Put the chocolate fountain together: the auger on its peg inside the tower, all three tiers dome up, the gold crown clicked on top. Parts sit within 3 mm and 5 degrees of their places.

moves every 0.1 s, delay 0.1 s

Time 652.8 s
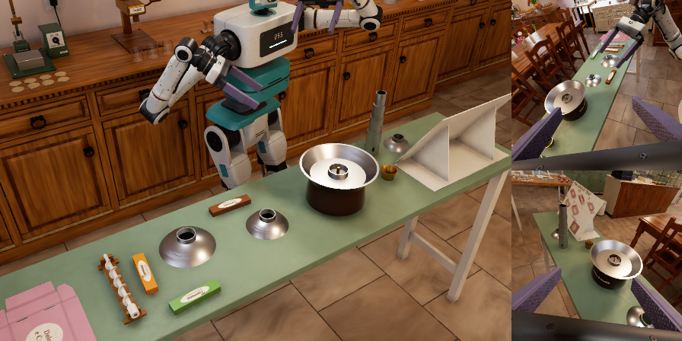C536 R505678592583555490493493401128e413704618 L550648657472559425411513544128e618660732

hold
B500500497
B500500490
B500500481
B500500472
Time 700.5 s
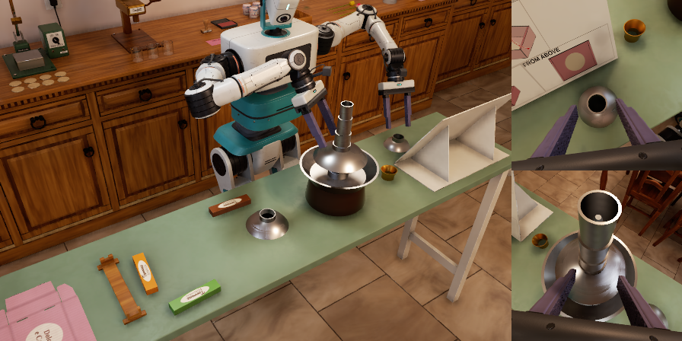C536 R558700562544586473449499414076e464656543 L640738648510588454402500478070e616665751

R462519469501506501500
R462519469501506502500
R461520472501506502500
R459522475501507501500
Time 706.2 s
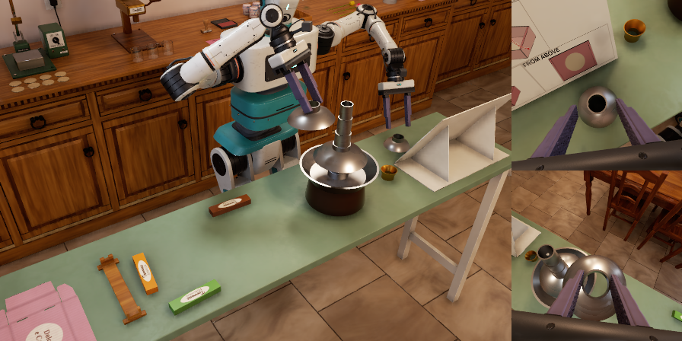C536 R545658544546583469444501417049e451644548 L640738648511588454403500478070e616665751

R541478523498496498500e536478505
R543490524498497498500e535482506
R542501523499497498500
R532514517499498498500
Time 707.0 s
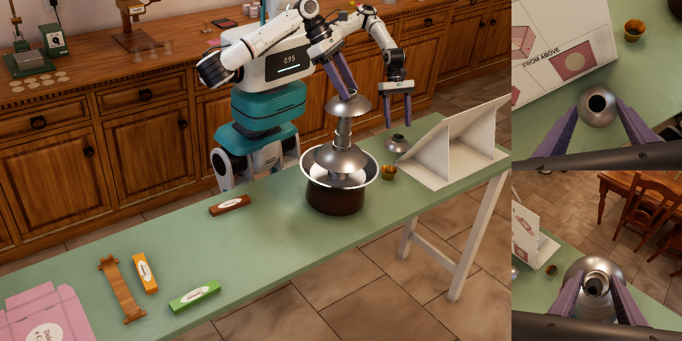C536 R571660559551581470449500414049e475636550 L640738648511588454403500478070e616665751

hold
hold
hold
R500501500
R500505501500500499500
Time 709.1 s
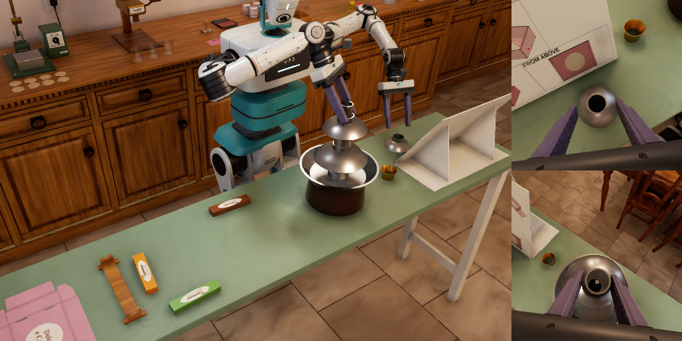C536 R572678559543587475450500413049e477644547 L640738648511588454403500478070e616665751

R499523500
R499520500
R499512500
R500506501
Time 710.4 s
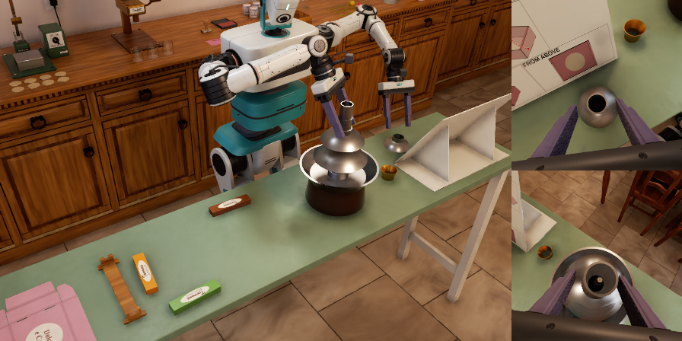C536 R572688559541588476450500413077e477647546 L640738648511588454403500478070e616665751

R476489513
R463485513
R456485507
R452490494
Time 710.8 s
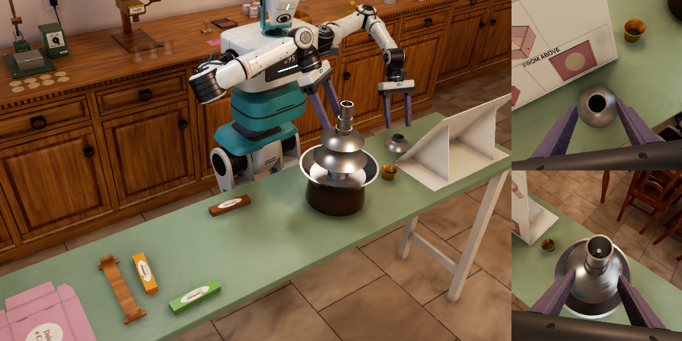C536 R559683564541588476450500413077e470645546 L640738648511588454402500478070e616665751

R451494482
R451496476
R452497475
R452497475
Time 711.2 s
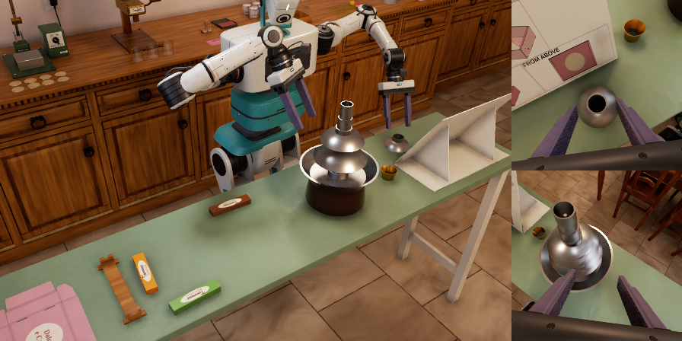C536 R538680556542588476450500413077e448650547 L640738648510588454402500478070e616665751

R452497475e454513519
R456497477e459512520
R461497480e467512519
R470498485
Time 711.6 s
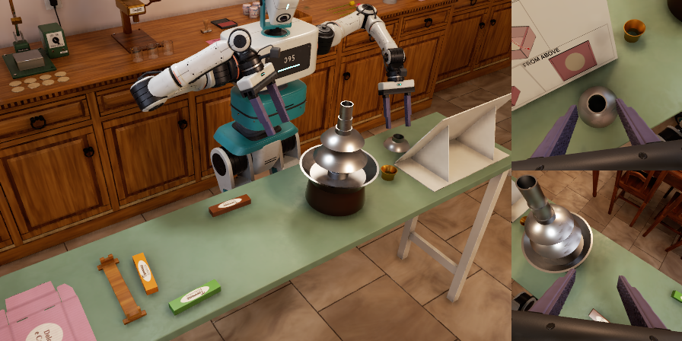C536 R518679545542588476450500413077e427657555 L640738648511588454402500478070e616665751

R480498490
R490499495
R497500498
hold
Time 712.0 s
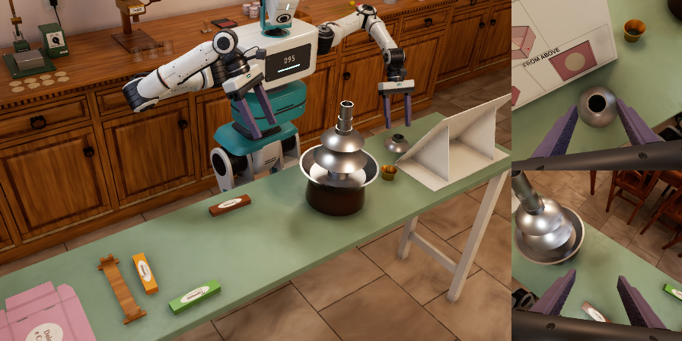C536 R510678542541588476450500413077e420660560 L640738648511588454403500478070e616665751

hold
L501507496
L501515492
L502519491
L502519491
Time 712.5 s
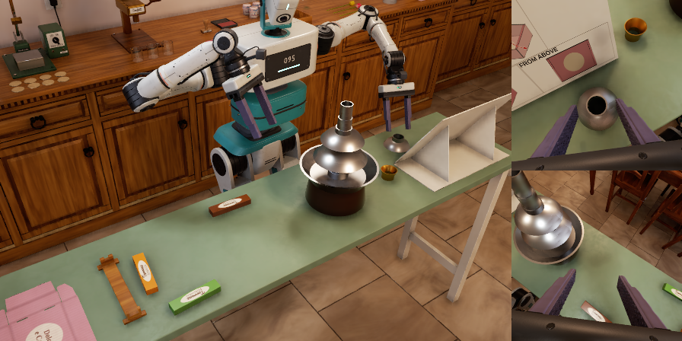C536 R510678541541588476450500413077e420660560 L640742646511588454402500478070e618665749

L501515492
L501510494501500500500
L501506498
hold
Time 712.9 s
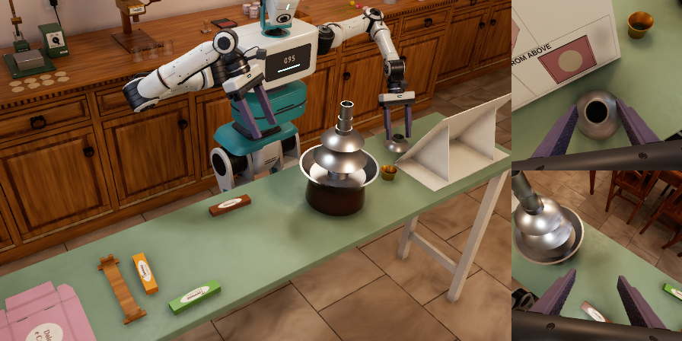C536 R510678541541588476450500413077e420660559 L641748642510589455402500478070e622667744

hold
L500499500499500500460
L500500500500500500460
L500500500500500500460
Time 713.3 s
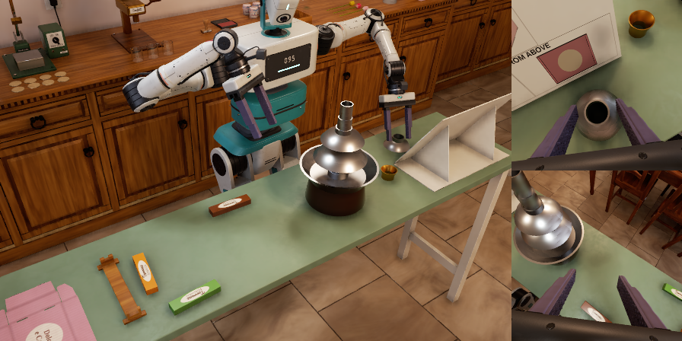C536 R510678541541588476450500413077e420660559 L641749642510588454402500478070e622667744

L500500499500500500460
L500500500500500500460
L500500500500500500490
L500498500500500500490
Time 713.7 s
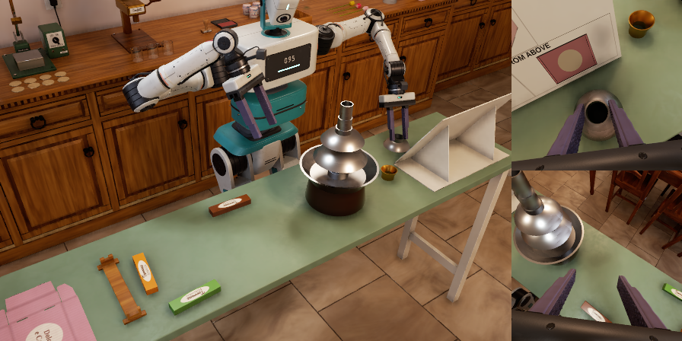C536 R510678541541588476450500413077e420660559 L641749642510588455402500478044e622667744

L500489500500500500490
L500479500
L500475500
L500476500
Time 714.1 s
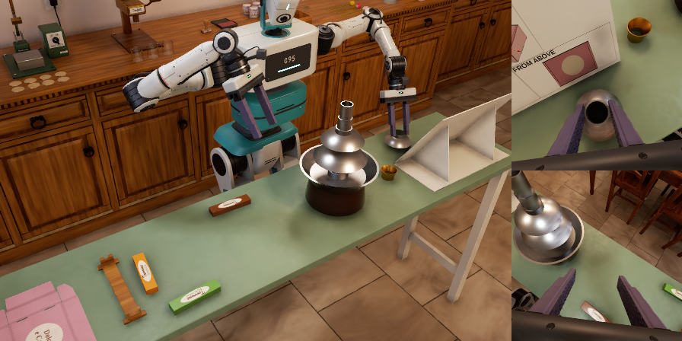C536 R510678541541588476450500413077e420660559 L641743642510589455402500478043e621667745

L500485500
hold
hold
hold
L494491492
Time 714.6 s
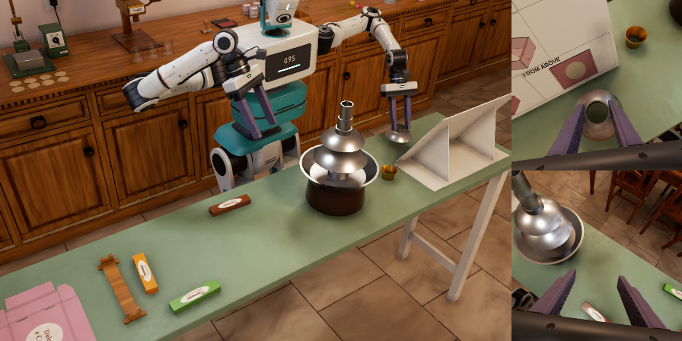C536 R510678541541588476450500413077e420660559 L641737642510588455402500478043e620666746

L487480484499501500500
L481472477
L477467473498501500500
L475464471498502500500
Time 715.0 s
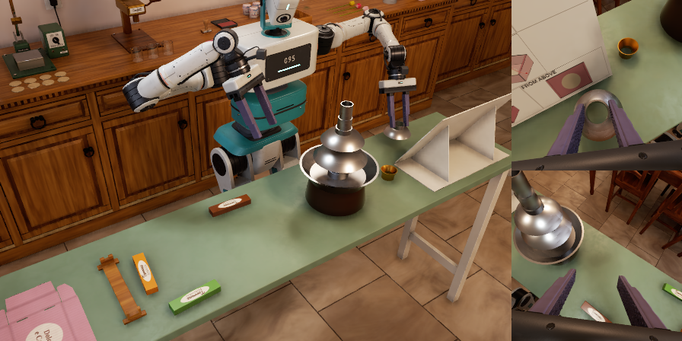C536 R510678541541588476450500413077e420660559 L636730636510588454402500479043e624667742

L475464470
L476464470499502500500
L476464470498502500500
L476464471498502500500e516493460
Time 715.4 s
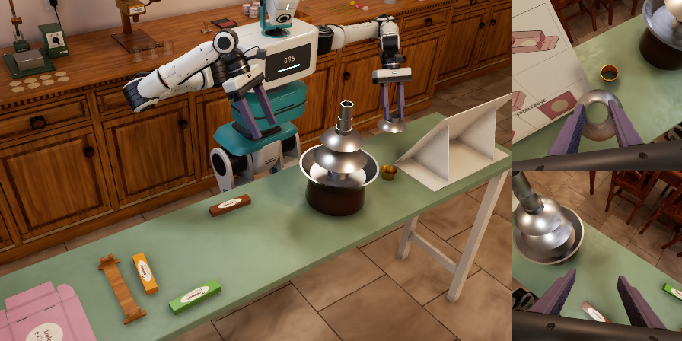C536 R510678541541588476450500413077e420660559 L625714623509587452402500481043e633669728

L475465471498502500500e514488457
L475465470498501500500
L475464470498501500500
L476464471498502500500
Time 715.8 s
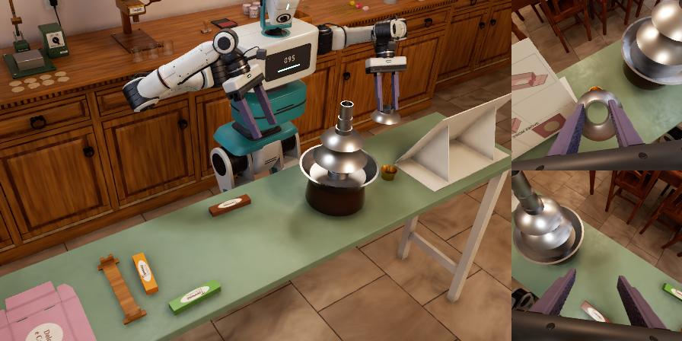C536 R510678541541588476450500413077e420660560 L614698610508586449401499483043e640664708

L475464471498502500500
L475464471498501500500
L476464471498501500500
L476464471498502500500
